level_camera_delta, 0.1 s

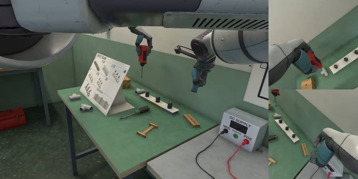R 284 285 735, -4 100 4, 52 -1 85, 6, tips 24 40 134, 27 77 135, 9 54 93. L 65 196 1149, -1 100 1, -86 -1 -50, 37, tips 21 -28 153, 29 -85 154, 6 -86 155. Base. Camera 496, 1 37 93, 100 -4 0

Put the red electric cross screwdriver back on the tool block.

R502496493496499497501t500500500i500500500m500500500 L469499543500502500485t501484497i500509498m500506498 B500500500
